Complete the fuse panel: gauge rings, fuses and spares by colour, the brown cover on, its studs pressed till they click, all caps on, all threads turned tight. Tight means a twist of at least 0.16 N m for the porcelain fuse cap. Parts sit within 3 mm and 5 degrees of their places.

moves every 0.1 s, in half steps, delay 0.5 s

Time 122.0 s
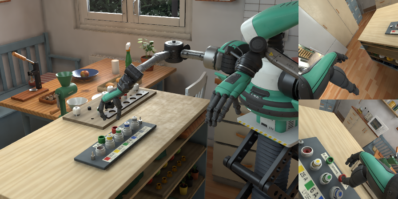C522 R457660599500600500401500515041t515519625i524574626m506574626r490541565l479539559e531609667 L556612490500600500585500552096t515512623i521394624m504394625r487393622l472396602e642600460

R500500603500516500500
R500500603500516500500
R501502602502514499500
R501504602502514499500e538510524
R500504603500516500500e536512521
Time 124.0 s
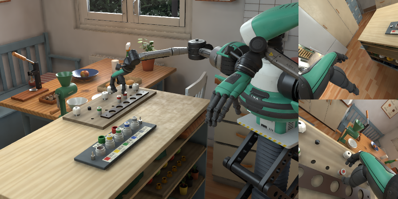C522 R458666690500600500420500561041t515519625i524574626m506574626r490540566l479539559e562614693 L556612490500600500585500552096t515512623i521394624m504394625r487393622l472396602e642600459

R501514502t500505500i500492500m500495500
Rt500505500i500492500m500495500
Rt500505500i500492500m500494500
Rt500505499i500494499m500494499
Rt500501500i499498499m500494500
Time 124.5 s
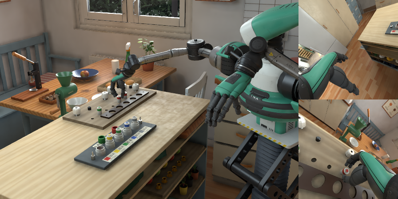C522 R457673690500600500420500561029t515525625i524567626m506569626r490540566l479539559e561614693 L556612490500600500585500552096t515512623i521394624m504394625r487393622l472396602e642600459

Rt501504499i499495499m500499500
R500496500t501509498i499493498m500499499r500500499
R500488500t501514496i499491497m500497497r500500497l501500497
R499476496i498492497
R500462483500494500500m500495498r500500497
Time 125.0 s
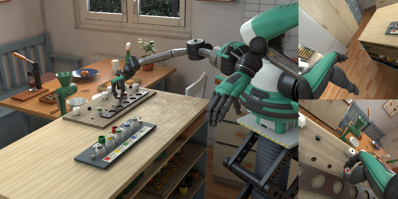C522 R458674690500600500420500561016t515529625i525558626m506561625r490540566l479539559e561614693 L556612490500600500585500552096t515512623i521394624m504394625r487393622l472396602e642600459

R498454464500488500500t503512497r500500497l501500498
R495456434500486500500l501501498
R493462408500486500500r500500497l500500498
R493472395500484500500t502513497l500500498
R493478390500484500500t501513496m500494497r500501497l500500498
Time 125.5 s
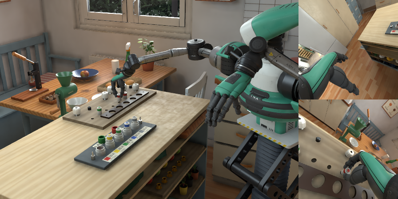C522 R457670689500600500420500560014t514531624i525557626m506562625r490540563l479539557e561613693 L556612490500600500585500552096t515512623i521394624m504394625r487393622l472396602e642600459

R493482390500484500500l500501498
R493486390500484500500
R494490389499486498500r500501499l500501499
R494490389499486498500
R493492390500484500500
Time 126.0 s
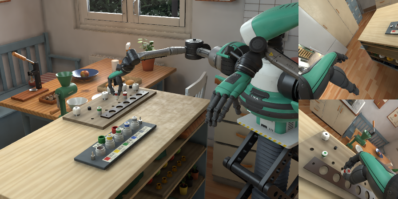C522 R456660668500600500413500548012t515531625i524555626m506562625r490540559l479539553e557613691 L556612490500600500585500552096t515512623i521394624m504394625r487393622l472396602e642600459

R493492390498484501500m500493498r499501499l500501499e453494460
R494494389498484501500e452490453
R494494389500484500500
R493498390500484500500
R491498389498486501500
